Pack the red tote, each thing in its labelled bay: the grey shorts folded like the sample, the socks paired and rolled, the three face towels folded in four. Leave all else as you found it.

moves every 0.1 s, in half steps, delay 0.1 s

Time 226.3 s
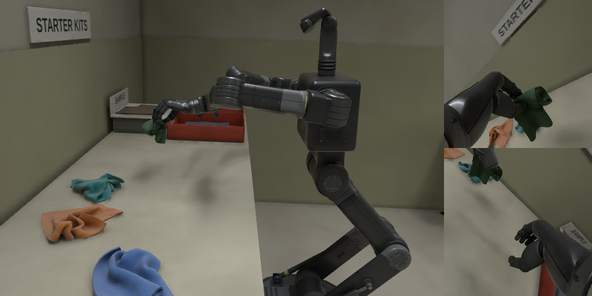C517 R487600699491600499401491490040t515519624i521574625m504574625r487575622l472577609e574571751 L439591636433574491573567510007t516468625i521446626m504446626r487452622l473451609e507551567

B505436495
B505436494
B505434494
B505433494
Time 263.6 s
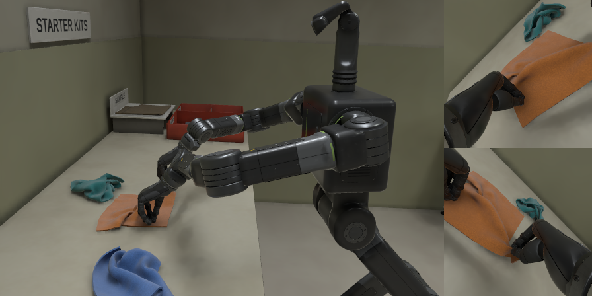C517 R455637584498600499400498492000t515538625i520550626m504551625r487547622l472549609e537590643 L449646533497600500599503488000t514458626i521449626m504450626r488453621l472450609e503578457

Lt504469487i498516493m501506495
Lt505461480i497521490m501508494
hold
Lt506466482
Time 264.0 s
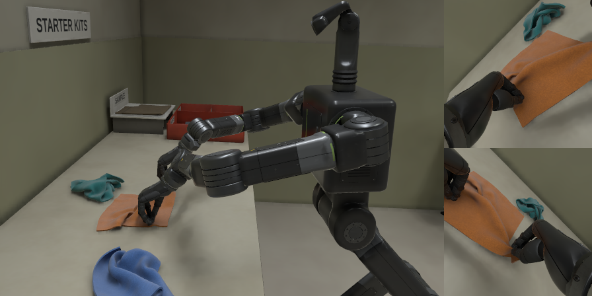C517 R455637584498600499400498492000t515538625i520550626m504551625r487547622l472549609e537590643 L449646533497600500599503488000t513452624i521448626m504451625r488453621l472451609e503578457

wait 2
L501494496t506470484i497521491m501507496l500499500
L503488497t504484492i498510495m501499498r499492501l499493501
L503486497501502503500t502511501i500491501m501486501r499483502l498482501
L505488497t502524501i501482500m500481501r499480501l500476500
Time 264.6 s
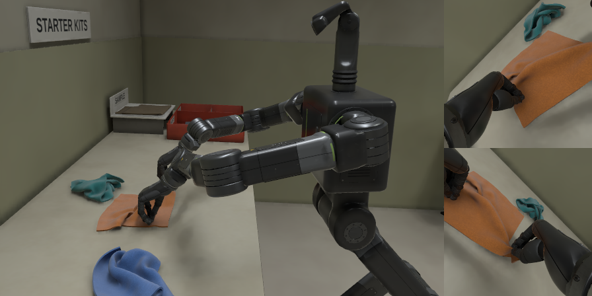C517 R455637584498600499400498492000t515538625i520550626m504551625r487547622l472549609e537590643 L449645533497600500599503488000t513451623i522447626m503449624r487449622l472447610e503578457

L508492496501500503500t501526501i501482499m500485501r501481500
L507496498501500503500t500521500i499487499m501488500r501489499
L507498498501500504500t500510500m501493500r501494499l501496499
L507500498i499498500
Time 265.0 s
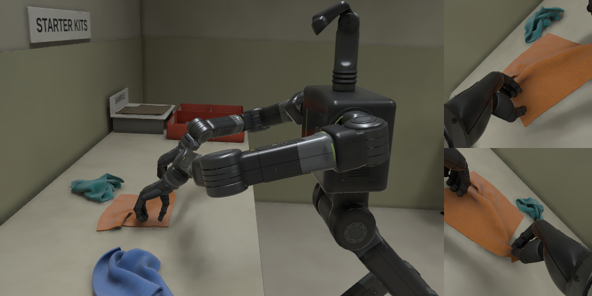C517 R455637584498600499400498492000t515538625i520550626m504551625r487547622l472549609e537589643 L450644532496600501599504487031t515475624i522429626m503431625r487428622l472426609e503577456

L507502498499500504500
L507502498
L504504499501500503500
L503504499
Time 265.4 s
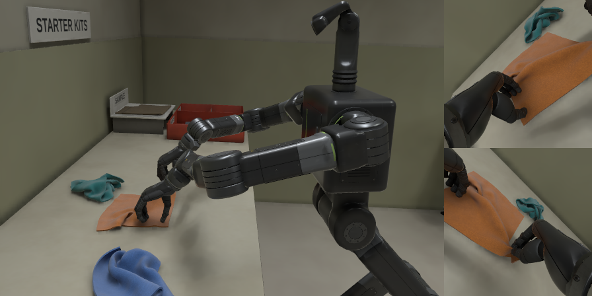C517 R455637584498600499400498492000t515538625i520550626m504551625r487547622l472549609e537589643 L451645532494600500599506487038t515480625i521427626m504427625r488426622l473424609e503578455

L501508498
L503508499
L503508499
L503508499
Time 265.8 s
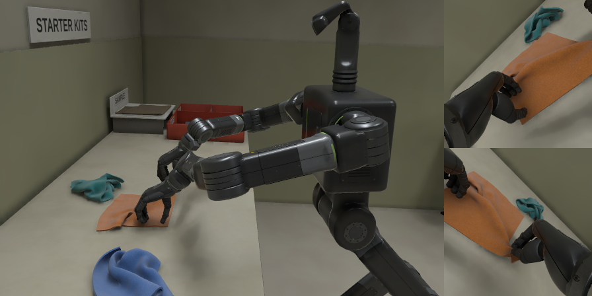C517 R455637584498600500400498492000t515538625i520550626m504551625r487547622l472549609e537589643 L451646532493600501599507487038t514480625i521427626m504427625r488426622l473424609e503579455

Lt501500500
hold
L503508497
hold
Lt502500500
hold
L501508498499500497500t502500500
L501508498499500496500
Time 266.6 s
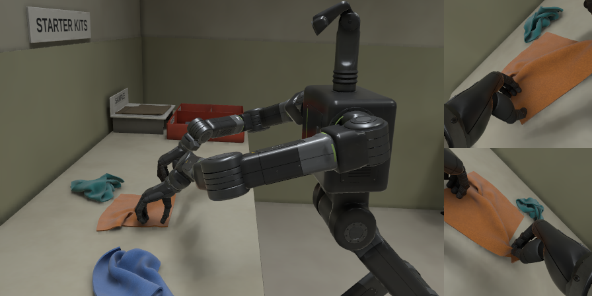C517 R455637584498600499400498492000t515538625i520550626m504551625r487547622l472549609e537590643 L451646532493600501599507487038t514480624i521427626m504427625r488426622l473424609e503579455

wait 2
Lt503500501
hold
Lt502498501i500504500m500503500r500503500l500504500
L503508497t501495500i500506500m500505500r500505500l500506500
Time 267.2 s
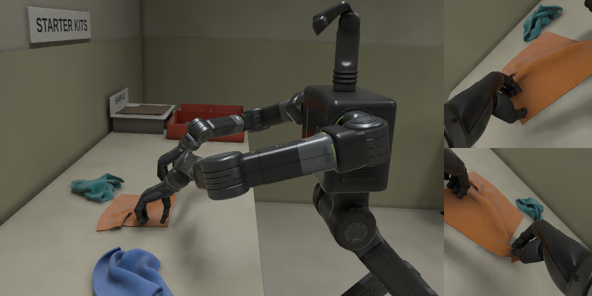C517 R455637584498600499400498492000t515538625i520550626m504551625r487547622l472549609e537590643 L451646533495600501599505487038t514480624i521427626m504427625r488426622l473424609e503579456

Lt501494500i500506500m500505500r500505500
Lt501494500i500506500m500505500r500505500l500505500
Lt501495500i500506500m500505500r500505500l500505500
Lt501494500i500506500m500505500r500505500l500505500
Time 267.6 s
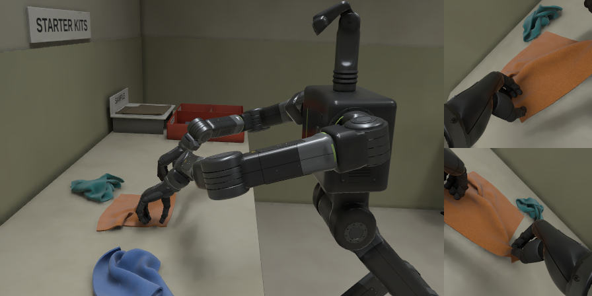C517 R455637585498600499400498492000t515538625i520550626m504551625r487547622l472549609e537590643 L451646533496600501599505487027t514476625i521435626m504433625r488433622l473431609e503579456

Lt501494500i500507500m500505500r500505500l500504500
Lt501494500i500507500m500505500r500505500l500504500
Lt501494500i500507500m500505500r500505500l500504500
Lt500494500i500508499m500505500r500505500l500504500
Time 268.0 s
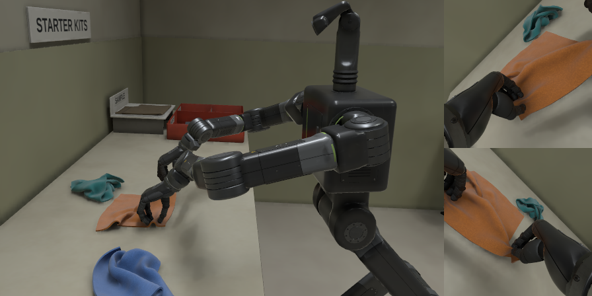C517 R455637585498600500400498492000t515538625i520550626m504551625r487547622l472549609e537590643 L451646533495600501599505487015t515471625i521442626m504439625r488439622l473437609e503579456

Lt500494500i500508499m500505500r500505500l500504500
Lt500493500i500507499m500506500r500505500l500504500
Lt500497499i500506498m500506499r500505500l500504500
Lm500507499r500505500l500504500
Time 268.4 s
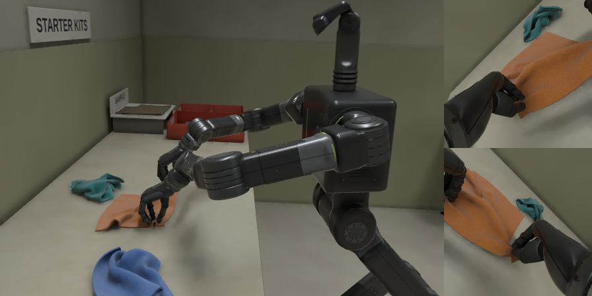C517 R455637584498600499400498492000t515538625i520550626m504551625r487547622l472549609e537590643 L451646533495600501599505487006t515467626i522449626m504444626r488445622l473442609e503579456

Lm500507499r500505500l500504500
Lm500507499r500505500l500504500
Lt501491498i499502499m500503498l500506500
Lt502478493i498509497m501505497
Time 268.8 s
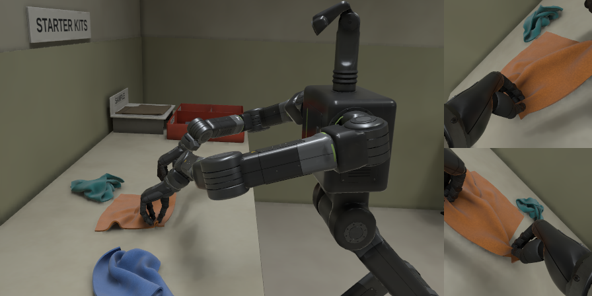C517 R455637584498600499400498492000t515538625i520550626m504551625r487547622l472549609e537590643 L451646533495600501599505487004t515469625i522451625m503449626r488452622l473447609e503579456

Lt504467486i498515493m501508495
Lt504464483i498518491m501510494
Li499519491
Lm502510495
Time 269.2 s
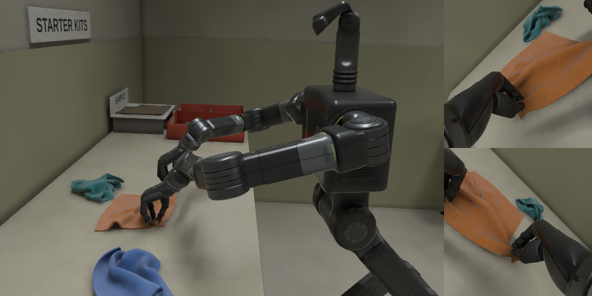C517 R455637584498600499400498492000t515538625i520550626m504551625r487547622l472549609e537590643 L451646533495600501599505487001t514465624i519450625m503449625r488453622l473451609e503579456

Lt505465484
Lm501511495
hold
hold
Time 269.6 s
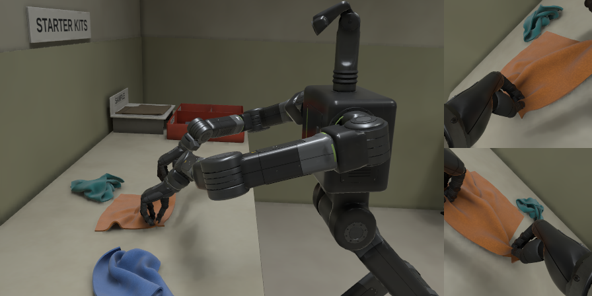C517 R455637584498600500400498492000t515538625i520550626m504551625r487547622l472549609e537590643 L451646532495600501599505487001t515465624i521450626m505448626r488453622l473451609e503579456

hold
Lt505465483i498521490
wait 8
R501492498 L504500495
R501484498500502500500 L504492493498498499500
R501474498499502502500 L505480491m502512494
R501468498499504502500 L505468491501498498500
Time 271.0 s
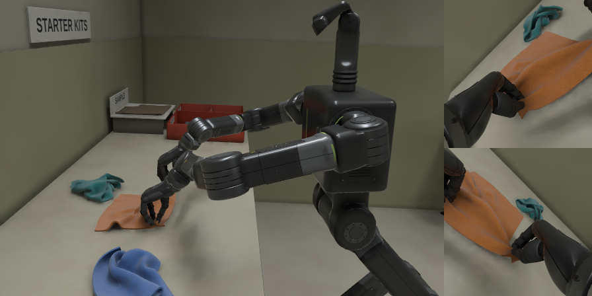C517 R455636584498600499400498492000t515538625i520550626m504551625r487547622l472549609e537589643 L451646532495600501599505487000t515465624i521450626m503449626r488453622l473451609e503579455

R504462493 L508456488501498498500e495470488
R506456487 L509448484
R509450478 L511442480500498500500
R511448472502502501500 L511438474500498500500
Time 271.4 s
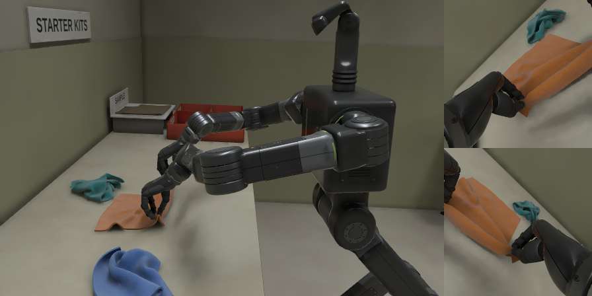C517 R455630584497600499400497494000t515538625i520550626m504551625r487547622l472549609e536588643 L452639530496600500599504489000t515465624i521450626m504449626r488453622l473451609e503574453

R516448465 L514436471
R517448466 L517436466500498500500
R519448468 L519436466e505460466
R520444471 L519436466
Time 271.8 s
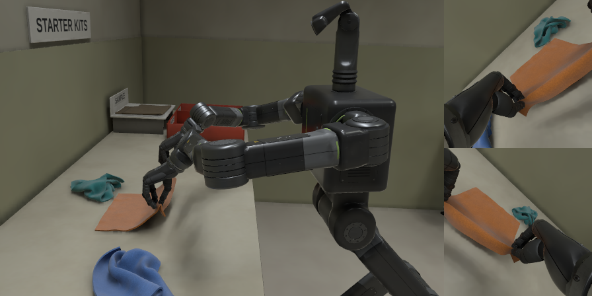C517 R458620578497600500400497495000t515538625i520550626m504551625r487547622l472549609e532586641 L454627525496600501599504490000t515465624i521450626m504449626r488453622l473451609e503568446

R523446476 L523436469
R526446477 L524438470
R528448478 L528438471
R531446476 L530438472501498498500
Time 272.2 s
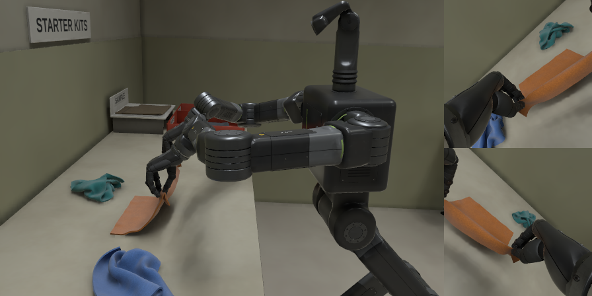C517 R462610574497600500400497495000t515538625i520550626m504551625r487547622l472549609e529584639 L458616520496600501599504490000t515465624i521450626m504449626r488453622l473451609e505561440

R533446477 L534438473e511464472
R532446479e481478494 L536438474e512460475
R531448481e482476492 L538440474498500499500
R531446481 L537440476
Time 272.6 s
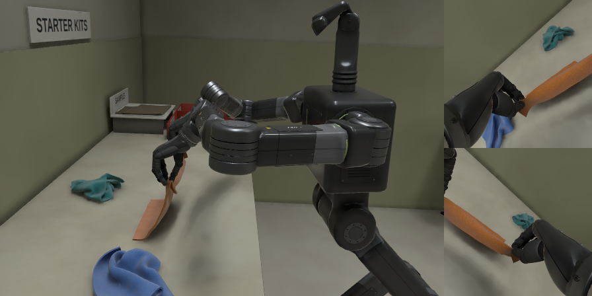C517 R467601570496600500400496495000t515538625i520550626m504551625r487547622l472549609e525581638 L464604515496600501600504491000t515465624i521450626m504449626r488453622l473451609e507555434

R533448481 L537440478
R531448481 L535440478
R528452484 L532446479
R526456485e484468493 L529450482
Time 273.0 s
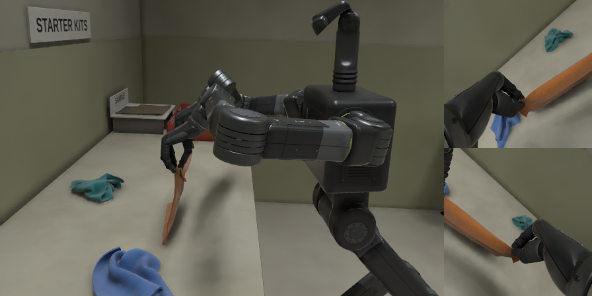C517 R473591566496600500400496495000t515538625i521550626m504551625r487547622l472549609e522577636 L471593511496600500600504491000t515465624i521450626m504449626r488453622l473451609e510548430

R523464488e490464499 L526458485
R520468492e493464502 L523464488
R515476494e496472501 L518472489
R512482495e497476501 L513480492
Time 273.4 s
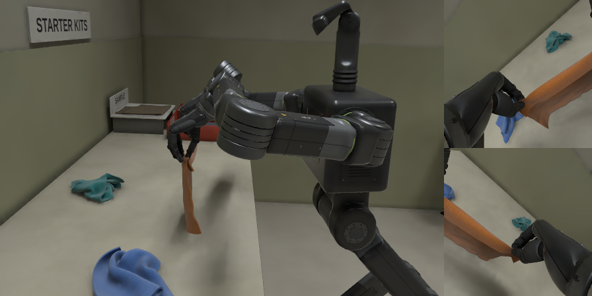C517 R477584564496600500400496495000t515538625i521550626m504551625r487547622l472549609e519571635 L476585508496600500600504491000t515465624i521450626m504449626r488453622l473451609e512544427

R507488498 L506488494
R504494499
hold
L503498499
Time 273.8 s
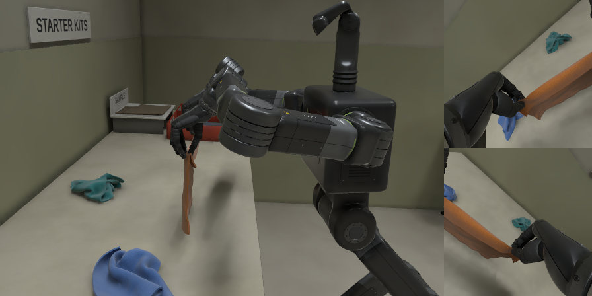C517 R479582563497600500400497495000t515538625i521550626m504551625r487547622l472549609e519568635 L477582508497600500600503491000t515464624i521450626m504449626r488453622l473451609e513543426

hold
hold
hold
hold
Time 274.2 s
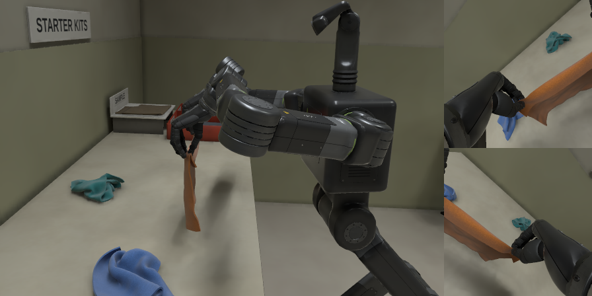C517 R479582563497600500400497495000t515538625i521550626m504551625r487547622l472549609e519568635 L477582508497600500600503491000t515464624i521450626m504449626r488453622l473451609e513543426

hold
hold
hold
hold
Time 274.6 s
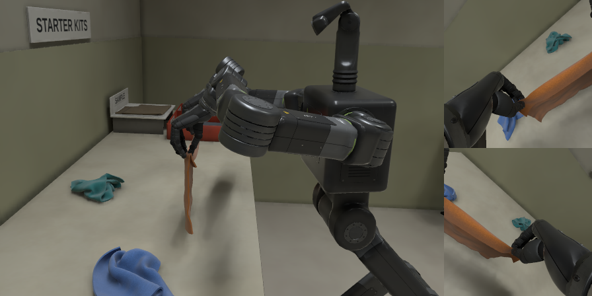C517 R479582563497600500400497495000t515538625i521550626m504551625r487547622l472549609e519568635 L477582508497600500600503491000t515464624i521450626m504449626r488453622l473451609e513543426

hold
hold
hold
hold
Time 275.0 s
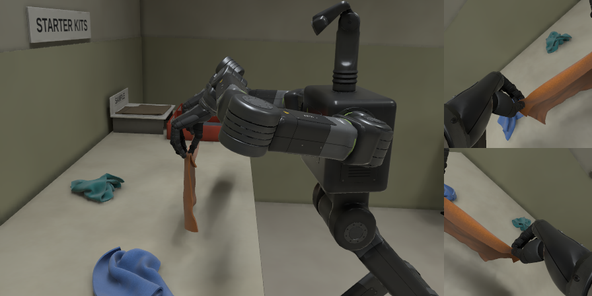C517 R479582563497600500400497495000t515538625i521550626m504551625r487547622l472549609e519568635 L477582508497600500600503491000t515464624i521450626m504449626r488453622l473451609e513543426

hold
hold
hold
hold
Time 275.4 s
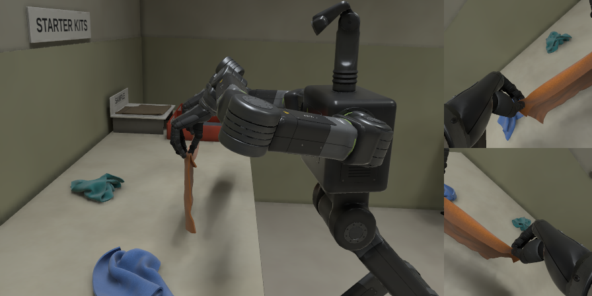C517 R479582563497600500400497495000t515538625i521550626m504551625r487547622l472549609e519568635 L477582508497600500600503491000t515464624i521450626m504449626r488453622l473451609e513543426

hold
hold
hold
hold
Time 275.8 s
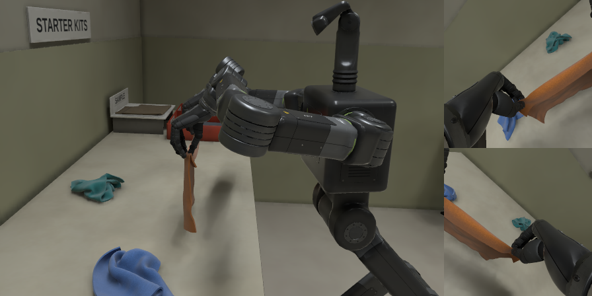C517 R479582563497600500400497495000t515538625i521550626m504551625r487547622l472549609e519568635 L477582508497600500600503491000t515464624i521450626m504449626r488453622l473451609e513543426

hold
hold
R498506499 L499506497
R496514501501500498500 L497514497
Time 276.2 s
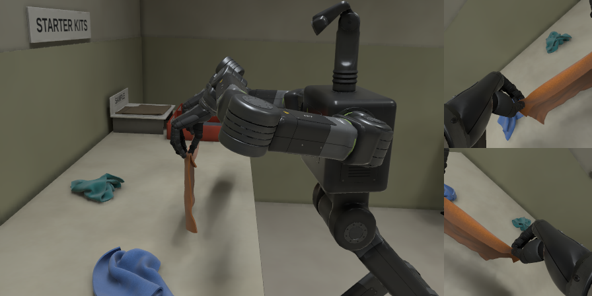C517 R479582563497600500400497495000t515538625i521550626m504551625r487547622l472549609e519568635 L477582508497600500600503491000t515464624i521450626m504449626r488453622l473451609e513543426

R491524501 L492524498501500498500
R489532503499502496500 L488532498499500496500
R483540501499502496500 L482540498499500496500
R477546501500500494500 L475546500499500496500
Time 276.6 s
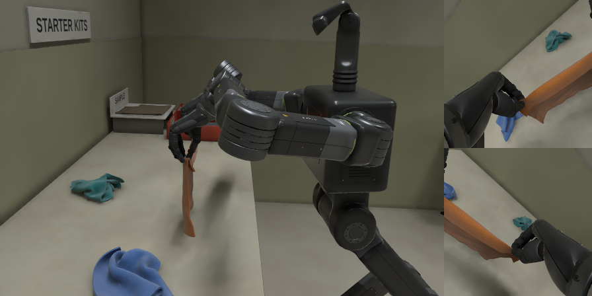C517 R477586563498600500400498495000t515538625i521550626m504551625r487547622l472549609e519570635 L476586508498600500600502491000t515465624i521450626m504449626r488453622l473451609e512545426

R466550502 L466550500499500496500
R457550503501500496500 L458550499499500496500e492526506
R451548503501500496500e498518493 L452548499499500496500e492522510
R447546502501500496500 L448546500e491520514
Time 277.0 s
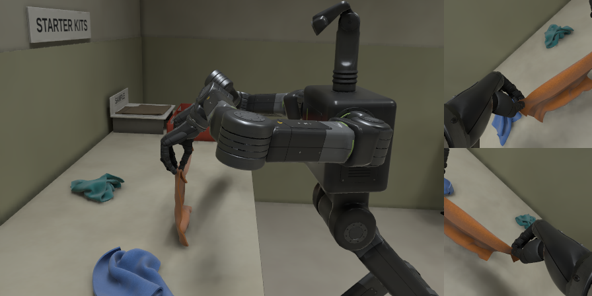C517 R471595563501600500400501495000t515538625i521550626m504551625r487547622l472549609e520574635 L470595508501600500600499491000t515465624i521450626m504449626r488453622l473451609e511550427

R444542503501500498500 L445542501499500497500
R444546503501500498500 L446546499499500496500
R444548503499500496500 L446546499
R447548502 L446548499501500498500
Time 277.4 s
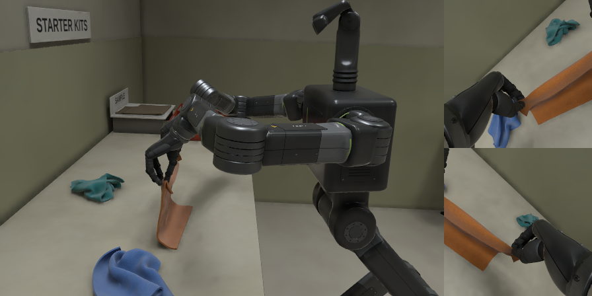C517 R461603564504600500400504495000t515538625i521550626m504551625r487547622l472549609e518577632 L460604508504600500599496491000t515465624i521450626m504449626r488453622l473451609e509554431

R449550502501500496500 L450550498501500498500
R453552502 L452552499499500497500
R455554502501500498500 L454554500499500497500
R454554504501500498500 L454554500499500497500
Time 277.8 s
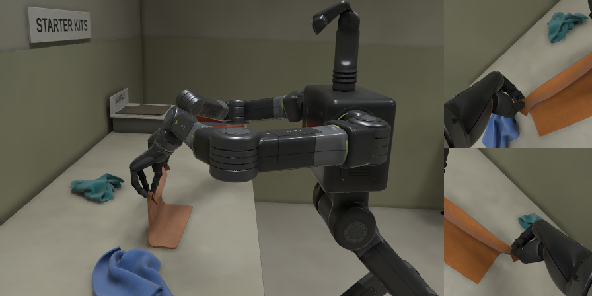C517 R451612564508600500400508495000t515538625i521550626m504551625r487547622l472549609e516580628 L450613508507600500599493491000t515465624i521450626m504449626r488453622l473451609e507560434

R451552503501500496500 L452552499499500496500
R446546504501500496500 L448546498
R446538504 L446538499501500498500e488516538
R448528504 L449528500
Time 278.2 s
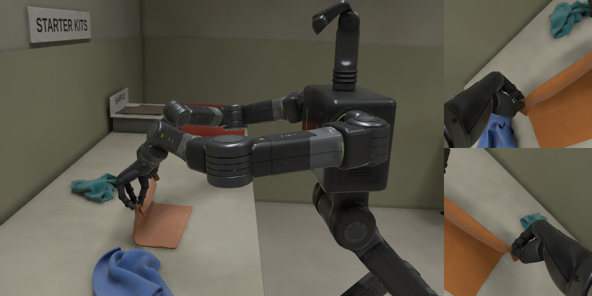C517 R442622564510599500401510495000t515538625i521550626m504551625r487547622l472549609e514584623 L441622508510600499599490491000t515465624i521450626m504449626r488453622l473451609e505565440

R454518504 L454516500500500500500
R461510502e484494478 L461510498
R470506503 L469506498
R476502503 L478504497
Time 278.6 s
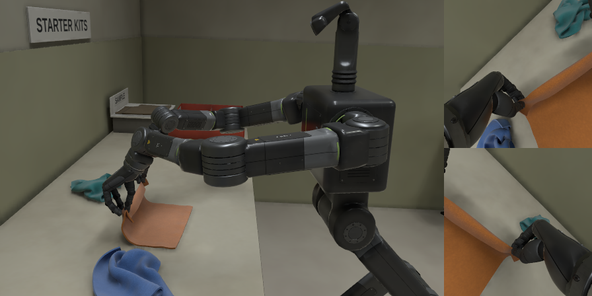C517 R433626564511599500401511495000t515538625i521550626m504551625r487547622l472549609e511585619 L431627509511599499599489491000t515465624i521450626m504449626r488453622l473451609e503567447

L488500498
R496500501
R499500502500500500500
hold
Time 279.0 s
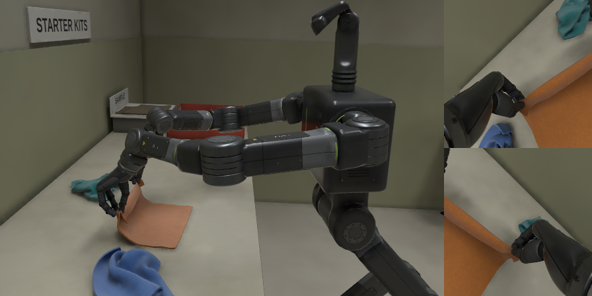C517 R430627564511599500401511495000t515538625i521550626m504551625r487547622l472549609e509584617 L428627509511599500599489491000t515465624i521450626m504449626r488453622l473451609e503568449

hold
R502498501
R506498500 L503500497
R511498499 L508500496
R517498499 L513500494500502500500
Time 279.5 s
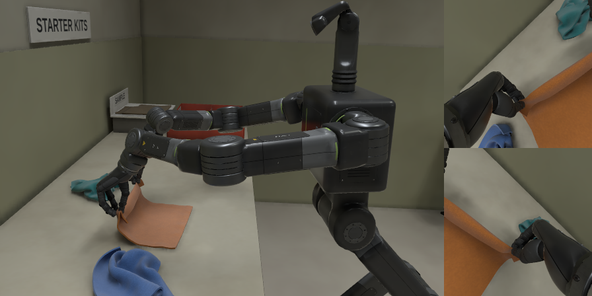C517 R430627564511599500401511495000t515538625i521550626m504551625r487547622l472549609e509584617 L428627509510599500599490491000t515465624i521450626m504449626r488453622l473451609e503568449

R522498497500502500500 L520498492
R529498495 L524498491
R534500492501502498500 L529498488498502499500
R540500492501502498500 L532500487499504497500
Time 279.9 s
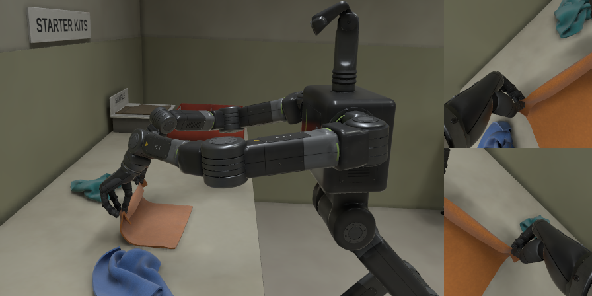C517 R433627563511599500401511496000t515538625i521550626m504551625r487547622l472549609e511585619 L431627508510599500599490490000t515465624i521450626m504449626r488453622l473451609e503568446

R545498490501504498500 L534500486
R549498491 L538502487501502498500
R551498491501504498500 L538502485499504497500
R551500491501504496500 L540504486
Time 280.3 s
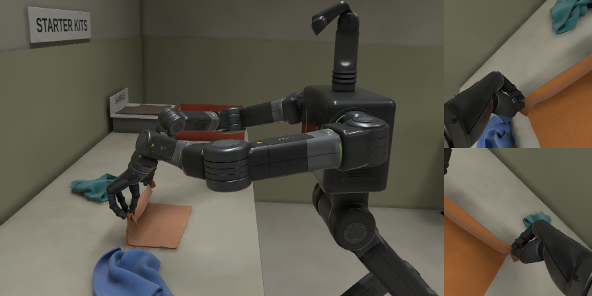C517 R441627562511599499401511498000t515538625i521550626m504551625r487547622l472549609e513586621 L437628506511599499599489488000t515465624i521450626m504449626r488453622l473451609e505568441

R551502491501504496500 L538506487499504496500e507494477
R549506493501504496500 L538510487e507498479
R551510493501504496500 L537512489499504496500
R549512493501504496500 L537514489
